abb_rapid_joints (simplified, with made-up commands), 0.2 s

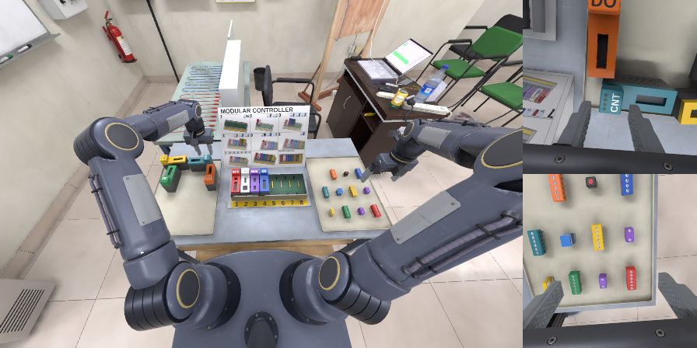R joints 24 18 -9 93 -16 59 -25, 400 -465 180, 0 0 -100, 0 -100 0, 110. L joints 7 51 13 64 -32 69 15, 608 236 131, 0 0 -100, -3 100 0, 42. Torso joints 526. Base. Head -2 54. Camera 46 -3 730, 58 -2 -81, -4 -100 0
T_ROB_R: MoveAbsJ [24.0,17.9,-9.1,93.2,-16.4,59.2,-25.1], v10, fine, tool0;
T_ROB_R: g_MoveTo 110.0;
T_ROB_L: MoveAbsJ [7.4,51.1,13.1,63.9,-32.4,69.3,15.4], v10, fine, tool0;
T_ROB_L: g_MoveTo 42.4;
Set_torso [525.9];
Set_base [0.0,0.0,0.0];
Set_head [-2.2,54.4];

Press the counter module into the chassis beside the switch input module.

T_ROB_L: MoveAbsJ [8.1,51.6,13.8,64.1,-33.5,68.7,13.9], v40, fine, tool0;
